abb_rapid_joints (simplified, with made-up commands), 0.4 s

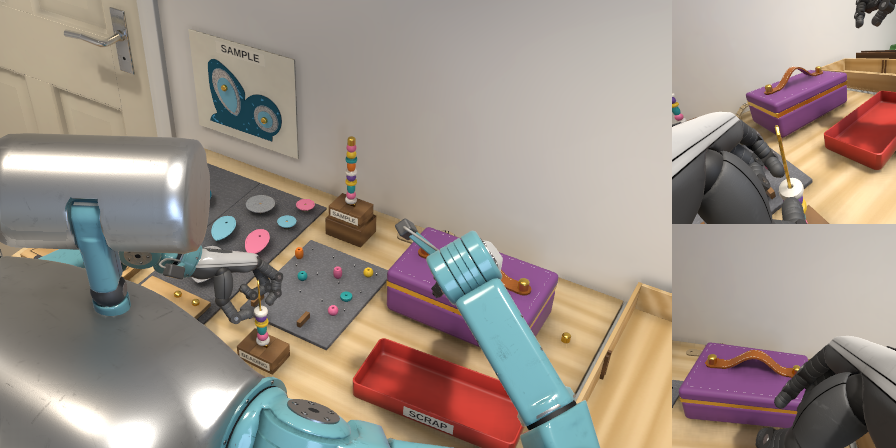R joints 65 58 -33 131 57 -87 86, 513 -216 221, 17 47 -87, 94 -34 0, 13, tips 15 27 124, 16 67 126, 6 44 74. L joints 36 41 -36 135 47 -65 51, 430 60 97, -7 -55 -83, -93 33 -14, 14, tips 17 -27 107, 17 -67 108, 7 -44 72. Torso joints 227. Base. Camera -341 -551 1026, 68 41 -61, 52 -85 0
T_ROB_R: MoveAbsJ [65.2,57.9,-33.4,130.9,57.5,-87.2,85.5], v10, fine, tool0;
T_ROB_R: g_MoveTo 13.2;
T_ROB_R: Set_thumb [15.2,27.2,124.3];
T_ROB_R: Set_index [15.5,67.0,125.6];
T_ROB_R: Set_middle [6.3,43.7,73.9];
T_ROB_L: MoveAbsJ [36.4,40.7,-35.8,135.0,46.6,-65.0,51.1], v10, fine, tool0;
T_ROB_L: g_MoveTo 14.0;
T_ROB_L: Set_thumb [17.4,-26.5,106.7];
T_ROB_L: Set_index [17.1,-67.2,108.4];
T_ROB_L: Set_middle [6.6,-43.8,71.9];
Set_torso [226.5];
Set_base [0.0,0.0,0.0];

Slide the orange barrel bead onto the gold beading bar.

T_ROB_R: MoveAbsJ [65.1,57.9,-33.4,130.8,57.4,-87.2,85.5], v10, fine, tool0;
T_ROB_R: g_MoveTo 13.3;
T_ROB_R: Set_thumb [15.4,27.0,124.3];
T_ROB_R: Set_index [15.4,67.0,125.6];
T_ROB_R: Set_middle [6.2,43.8,74.1];
T_ROB_L: MoveAbsJ [35.5,45.3,-32.4,133.6,52.2,-61.8,48.1], v80, fine, tool0;
T_ROB_L: g_MoveTo 10.6;
T_ROB_L: Set_thumb [17.3,-28.5,105.7];
T_ROB_L: Set_index [17.1,-64.4,107.4];
T_ROB_L: Set_middle [6.6,-43.8,73.9];
